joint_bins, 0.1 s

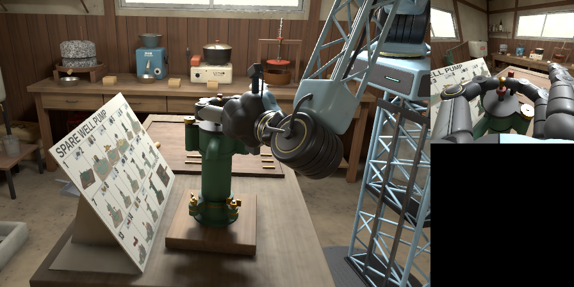R joints -49 63 -7 82 -62 102 -125, 688 266 1191, 27 -96 0, -96 -27 0, 8, tips 0 -18 158, 30 101 174, 0 13 160, -30 95 176. Torso joints 707. Base. Camera 859 985 1392, -21 -90 -37, -98 21 2

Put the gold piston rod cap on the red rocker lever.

128 128 128 128 128 128 128 0 128 128 128 128 128 128 128 128 128 128 128 128 128 128 128 128
